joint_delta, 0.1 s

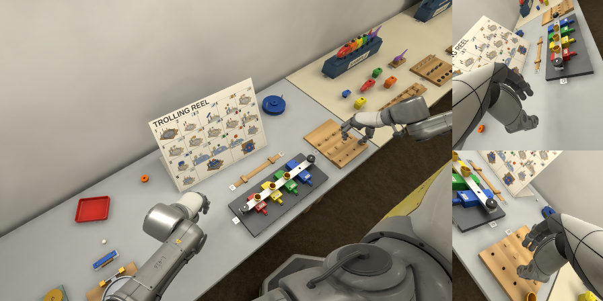R joints -9 84 -44 132 7 -32 60, 386 -366 108, 0 0 -100, 93 37 0, 38, tips 14 24 134, 26 78 135, 7 78 135, -11 43 71. L joints 49 84 -88 127 58 -19 6, 474 296 132, 0 0 -100, -50 87 0, 40, tips 14 -22 134, 26 -78 136, 7 -79 135, -11 -43 71. Torso joints 865. Base. Camera 157 421 952, 47 -35 -81, -60 -80 -1

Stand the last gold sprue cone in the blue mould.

R381522604452459556577500t500500500r500500500 L500500500500500499501501t500500500i500500500m500500500r500500500 B500500500
